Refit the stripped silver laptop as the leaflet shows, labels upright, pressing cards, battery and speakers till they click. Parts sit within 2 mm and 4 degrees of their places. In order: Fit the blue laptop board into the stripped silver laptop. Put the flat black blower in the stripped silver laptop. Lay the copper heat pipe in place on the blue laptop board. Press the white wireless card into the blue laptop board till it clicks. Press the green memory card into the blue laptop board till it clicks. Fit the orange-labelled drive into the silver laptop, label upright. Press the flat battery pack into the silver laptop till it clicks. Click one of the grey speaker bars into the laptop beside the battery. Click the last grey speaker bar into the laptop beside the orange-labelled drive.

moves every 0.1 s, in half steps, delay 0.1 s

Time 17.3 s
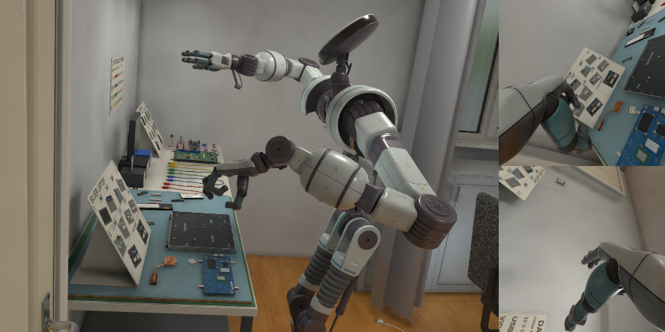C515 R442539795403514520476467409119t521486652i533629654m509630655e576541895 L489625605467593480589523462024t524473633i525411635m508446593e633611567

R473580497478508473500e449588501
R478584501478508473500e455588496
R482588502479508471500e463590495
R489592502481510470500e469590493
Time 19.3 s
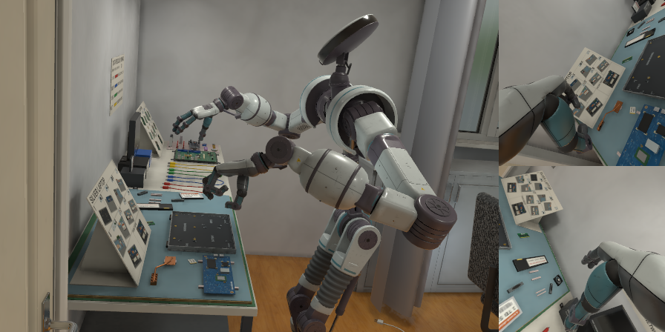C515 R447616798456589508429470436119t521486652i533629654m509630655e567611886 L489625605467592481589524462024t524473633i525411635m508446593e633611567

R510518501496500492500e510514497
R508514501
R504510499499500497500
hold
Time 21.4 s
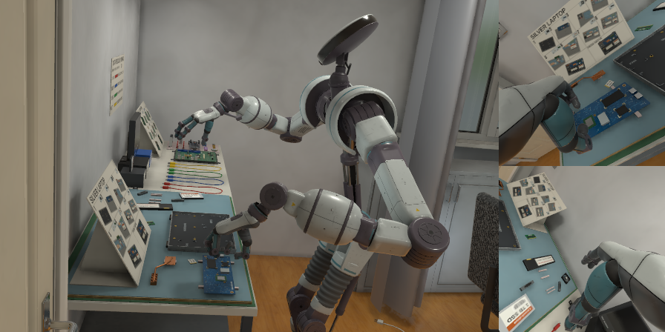C515 R450621798461592505428473437119t521486652i533629654m509630655e569614885 L501669603499600499600501508024t524473633i525411635m508446593e638632581

L504512499501498498500
L500504500
hold
hold
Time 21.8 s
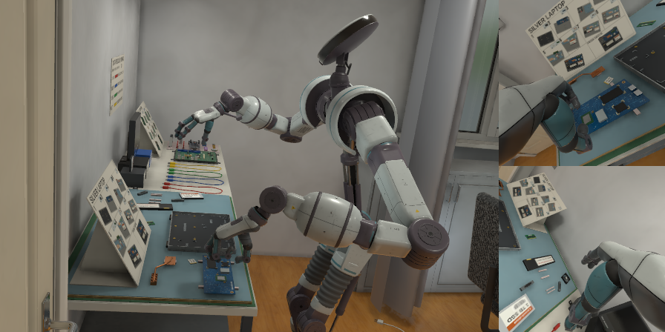C515 R450620798461592505428473437119t521486652i533629654m509630655e569614885 L501672603500600500600500510024t524473633i525411635m508446593e639633582

hold
L499504508
L498512516
L495524532
L494534540
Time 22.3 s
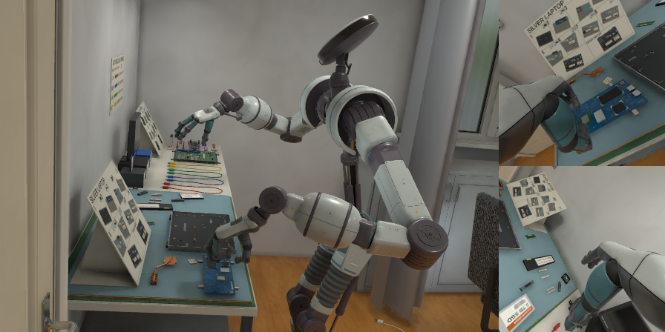C515 R450620798461592505428473437119t521486652i533629654m509630655e569614885 L501673605500600500600500510024t524473633i525411635m508446593e638634582

L495540538
L497540527
L498532512
L501524504
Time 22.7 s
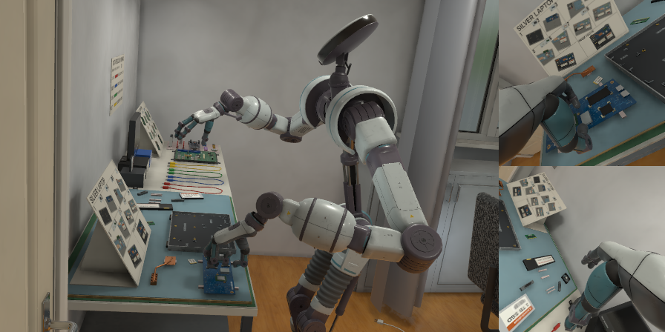C515 R450621798461592505428473437119t521486652i533629654m509630655e569614885 L500680612500600500600500510024t524473633i525411635m508446593e637639586

L500516500
L500512500
L500506500
hold
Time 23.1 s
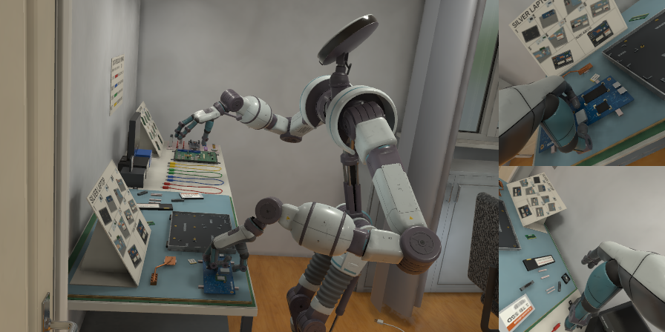C515 R450620798461592505428473437119t521486652i533629654m509630655e569614885 L500684612500600500600500510024t524473633i525411635m508446593e637641588

hold
L500500500
hold
Lt500497500i500503500
Lt500495500i501505500
hold
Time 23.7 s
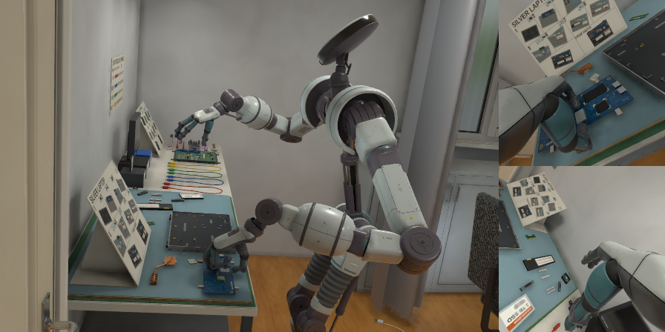C515 R450620798461592505428473437119t521486652i533629654m509630655e569614885 L500684612500600500600500510024t524473633i525411635m508446593e637641588

Lt500497500i501505500
Li500505500
Lt500498500i500505500
Lt500498500i500502500
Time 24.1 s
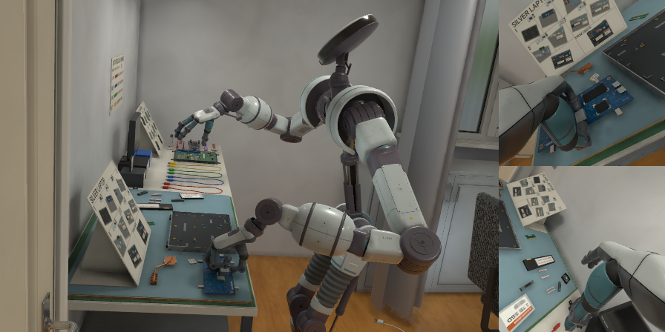C515 R450620798461592505428473437119t521486652i533629654m509630655e569614885 L500684612500600500600500510015t524468633i526418635m508446593e637641588

Lt500497500i500499500
Lt500497500
Lt500496500
Lt500499499i500503499m500500499
Lt500499499i501504499m500500498
Lt500499499i501504499m500500497
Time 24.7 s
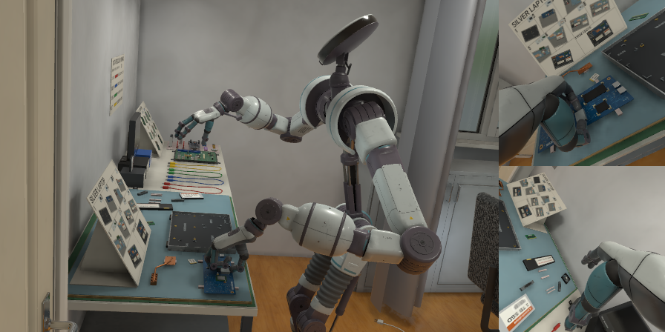C515 R450620798461592505428473437119t521486652i533629654m509630655e569614885 L500684612500600500600500510011t524464633i526419635m509446593e637641588

Lt500498499m500500497
Li500503499
Lt500497499
Lm500500499
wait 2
L500498500
L500494500
L500490500
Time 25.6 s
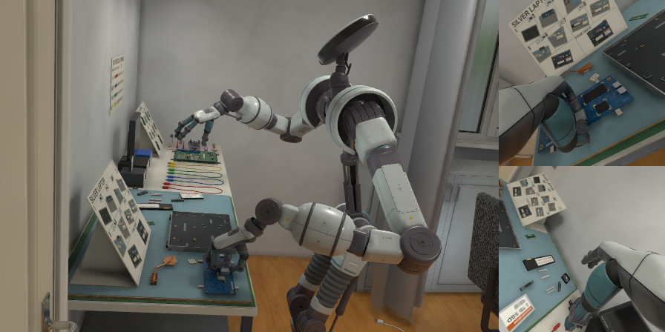C515 R450621798461592505428473437119t521486652i533629654m509630655e569614885 L500684612500600500600500510010t524463633i526420635m509446589e637641588

L500488500
L500484500t501496499i501504499m500500499
L499476502i501505499
L495458509t501495498i501506498m500500498
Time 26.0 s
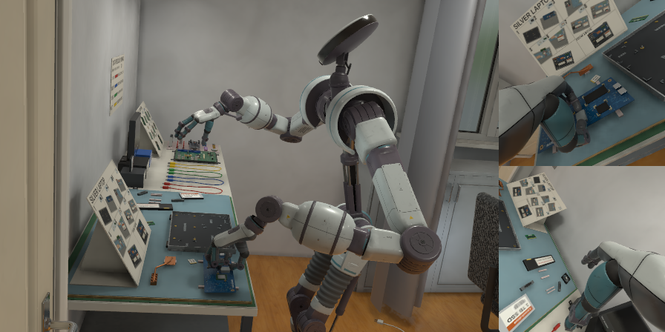C515 R450620798461592505428473437119t521486652i533629654m509630655e569614885 L500682612500600500600500510010t524463633i526421635m509446588e637640587

L488446521t501494498i501507497
L475452551t500493498i501507497
L461470579t500492497i501508496m500500499
L451486601e409558533
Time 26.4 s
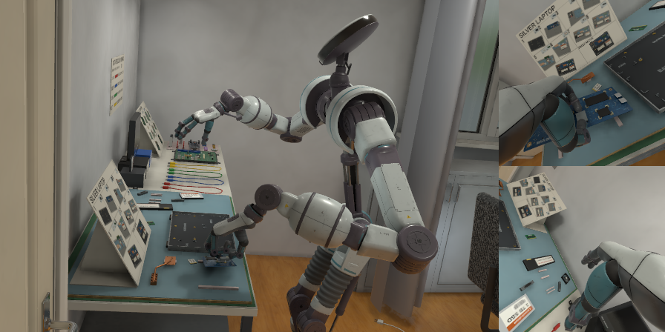C515 R450620798461592505428473437119t521486652i533629654m509630655e569614885 L498673617500600500599500510010t525463633i526421636m509446587e632640585

L446494608t501491497i501509496m500500498
L446500615
L447502613t501495498i501505499
L447502613t499505502i499497503m500500508
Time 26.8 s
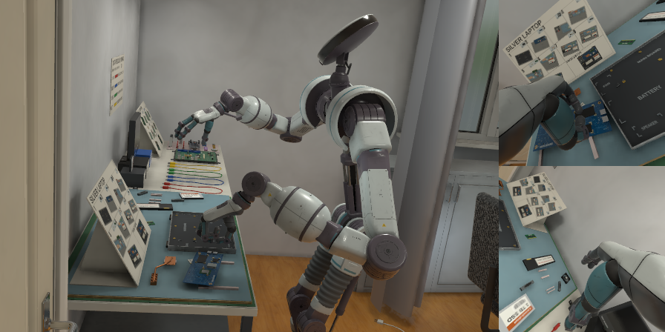C515 R450621798461592505427473437119t521486652i533629654m509630655e569614885 L488671638500600500599500510000t525455631i528429632m509446585e613652593

L451500601t499503503i499499504
L471500564t499499503i500501503
L490500522t500495501i501504501
Lt500494500i501505500
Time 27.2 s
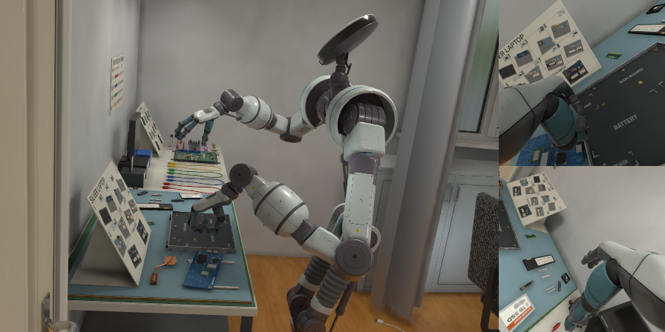C515 R450621798461592505427473437119t521486652i533629654m509630655e569614885 L478671657500600500600500510000t524457633i527429636m509446592e596661605

Lt500495500i500504500
L500494500500500500500t500496500
L499484502t500499499i500503498
L499468496t500501499i500502498
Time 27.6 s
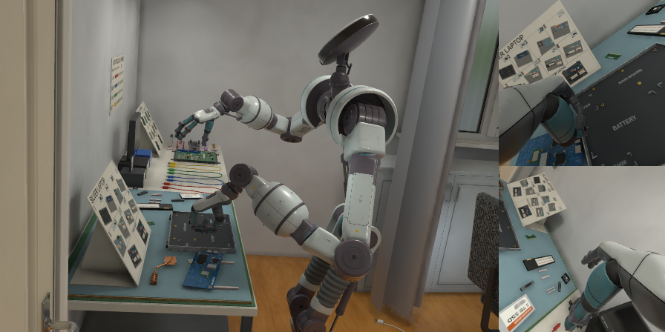C515 R450620797461592505428473437119t521486652i533629654m509630655e569614885 L479671657500600500600500510000t524451633i527433636m509446592e596661605

L500448481t500507500i499495499
L503436467t500501500i500497500
L503440461t500504500i499493500
L505456463t500506500i499492500
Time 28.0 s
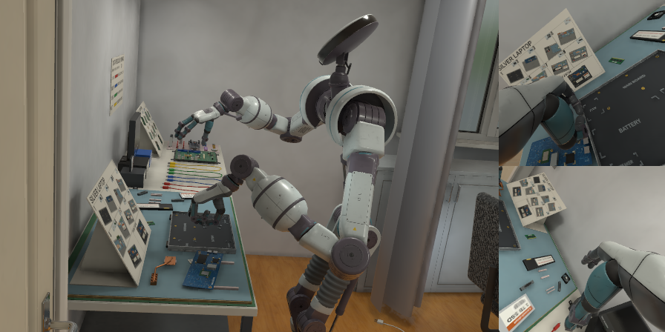C515 R450620798461592505428472437119t521486652i533629654m509630655e569614885 L479662654500600499600501510000t524455633i527431635m509446593e593659603

L501472475t500510500i499490500
L501484485t500511501i499490500
Lt500511501i498489500
Lt500509500i498490500
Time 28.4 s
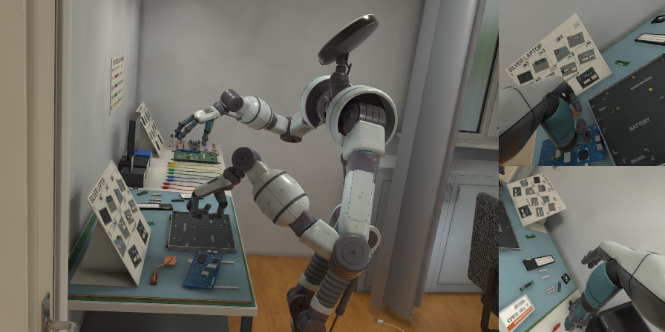C515 R450621798461592505428473437119t521486652i533629654m509630655e569614885 L479655648500600500600500510011t524464633i526420635m509446593e592656599

Li499494500
hold
hold
hold
L503502492499500502500
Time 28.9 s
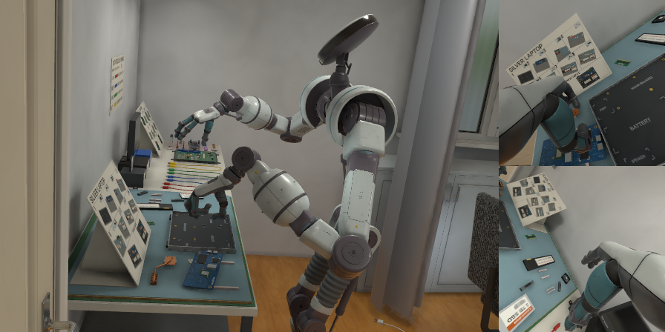C515 R450620798461592505428473437119t521486652i533629654m509630655e569614885 L480655648500600500600500510024t524473633i525411635m509446593e592656599

L507504481498502506500
L512508462495504513500
L517512447493506519500
L524520426489508524500
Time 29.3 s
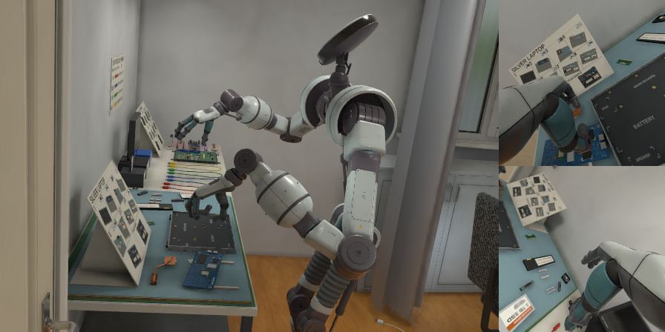C515 R450621798461592505428472437119t521486652i533629654m509630655e569614885 L480656645496600498600504509024t524473633i525411635m509446593e598655596

L527528412489512524500
L527538401493516513500
L523544400501516498500
L515544410505512487500
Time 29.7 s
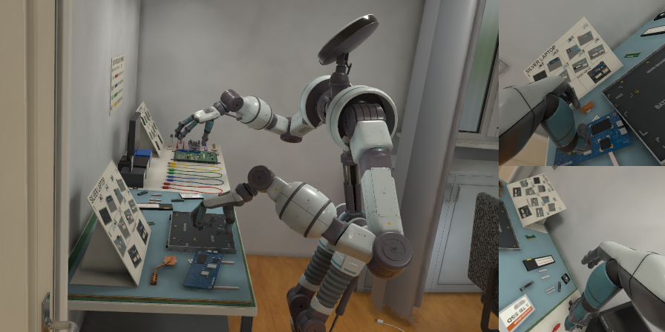C515 R450620798461592505428472437119t521486652i533629654m509630655e569615885 L485661628483598493598518500024t524473633i525411635m509446593e621646588

L509540427507510479500
L508530443508508477500
L505522455507504481500
L504516470504502489500
